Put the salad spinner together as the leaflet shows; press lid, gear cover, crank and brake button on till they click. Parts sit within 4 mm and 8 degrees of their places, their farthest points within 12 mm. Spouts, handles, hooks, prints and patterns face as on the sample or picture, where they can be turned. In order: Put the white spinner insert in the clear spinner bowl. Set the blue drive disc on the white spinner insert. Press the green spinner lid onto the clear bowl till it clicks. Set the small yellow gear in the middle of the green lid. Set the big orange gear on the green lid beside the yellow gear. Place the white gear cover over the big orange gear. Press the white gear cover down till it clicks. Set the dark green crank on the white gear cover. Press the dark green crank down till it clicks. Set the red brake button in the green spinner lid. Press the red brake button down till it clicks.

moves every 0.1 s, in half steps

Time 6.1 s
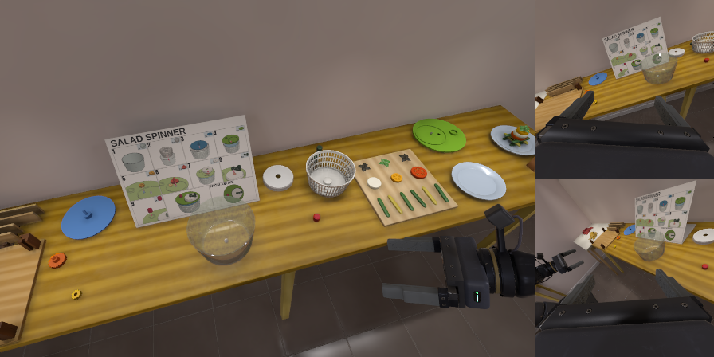C550 R547616298412542524541540582110e628588212 L434637258480536591593536507110e512575196

hold
B504498499
B513494498
B526489496
B538484494
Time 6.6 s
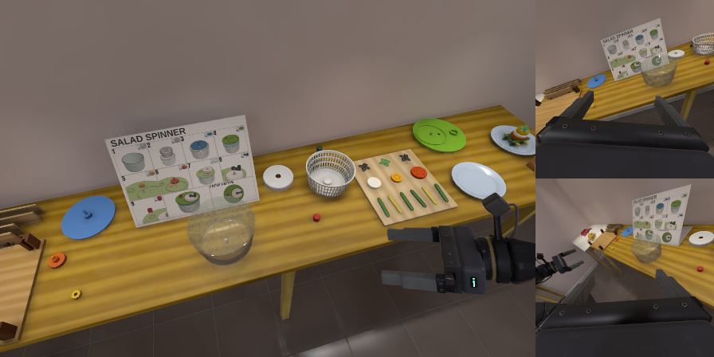C550 R549616306412542525542540582110e628588218 L435637267480536591593536506110e512575202

B548480492
B553477492
B555476491
B553477491
B549479492
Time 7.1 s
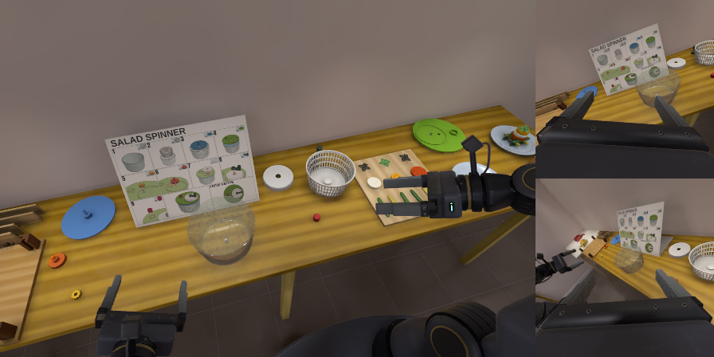C550 R555616338413542527544540580110e631588245 L440637303483536592593536503110e515575234

B542482494
B531487495
B518492497
hold
hold
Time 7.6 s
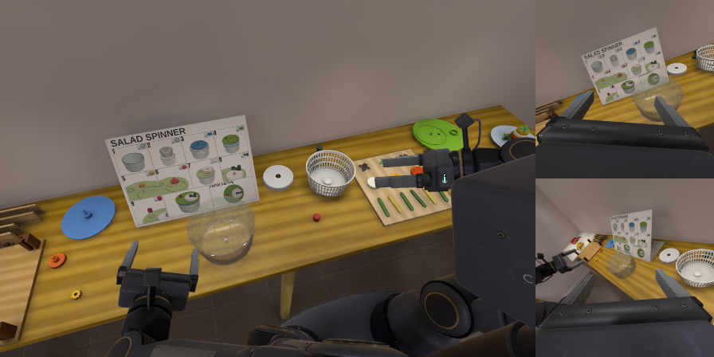C550 R558616350414542528545540580110e634588259 L442637316484536592593536502110e517575250

hold
hold
hold
hold
hold
hold
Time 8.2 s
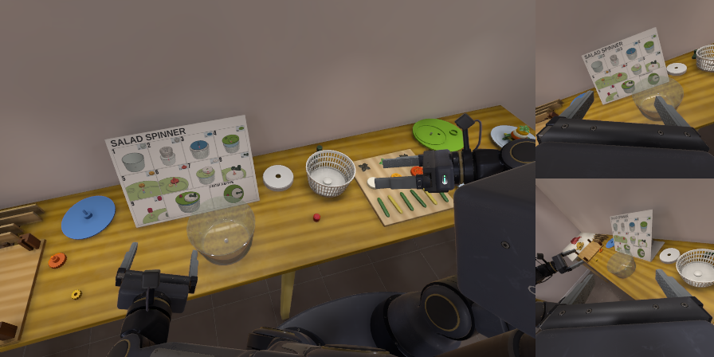C550 R558616350414542528545540580110e633588260 L442637316484536592593536502110e517575250

L497500501
L492504504497498501500
L485510507494496500500
L473516512491496501500
L462522519489494502500e465490515
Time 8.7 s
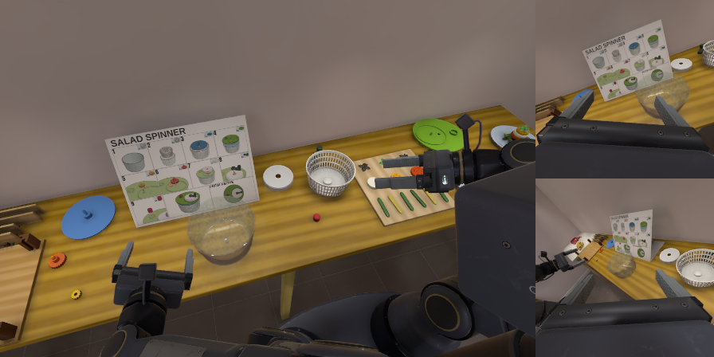C550 R558616350414542528545540580110e633588260 L438640318482540590593537502110e514575250

L454530524487492502500e459490520
L450534527485490501500e451492519
L444538534482488502500e443492518
L438542538482486502500e435494518
L437544542484486503500e428498518
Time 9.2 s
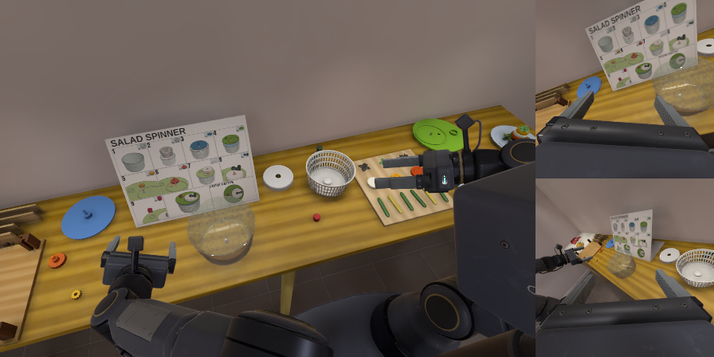C550 R558616350414542528545540580110e633588259 L423650327472553580592539506110e499572256

L437546546486484504500e421502515
L438544551487482502500e415508513
L442544552489482501500e410514509
L448538552492482497500e409520505
L454534552495478496500
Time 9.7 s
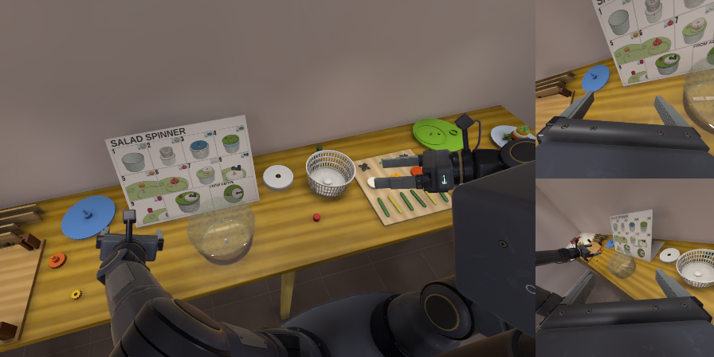C550 R558616350414542528545540580110e633588259 L407662341461561569590539517110e475575259

L455528550498476495500e409534494
L462520544501476492500e411542488
L463510534503472491500e417546482
L469506527503472486500e421550479
L472498520505472485500e428554475
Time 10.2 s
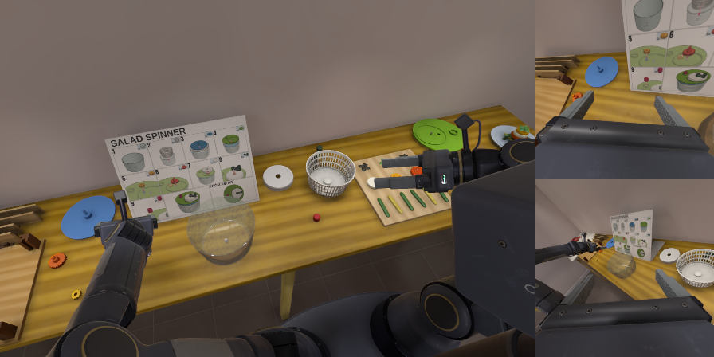C550 R557616350414542528545540580110e633588259 L398666351451564560587532537110e451587255

L474494508506472483500e434556471
L476490496505472480500e443556470
L481486489505474480500e451554470
L482486483505476480500e457554470
L484486480505478480500e465550473
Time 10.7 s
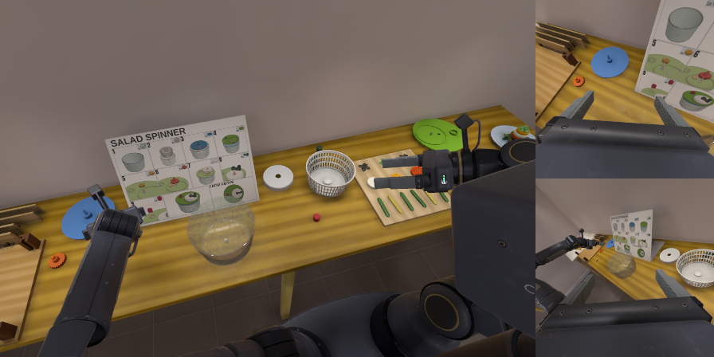C550 R557616350414542528545540580110e633588260 L391663350450571549578512561110e437602247

L487486476504480482500e471546473
L489488477503484484500e478540478
L493490478503488486500e485532482
L495492483501492490500e488524485
L498494489502494494500e493516491
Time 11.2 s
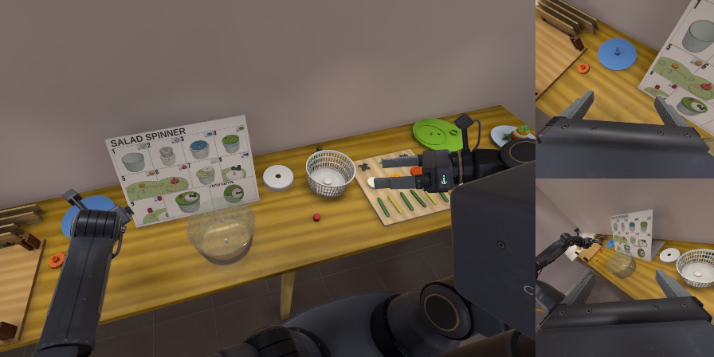C550 R557616350414542528545540580110e633588260 L388661344454576546571501570110e431612241

L500496494e498506495
hold
L502498501500500500500
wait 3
L503498499
hold
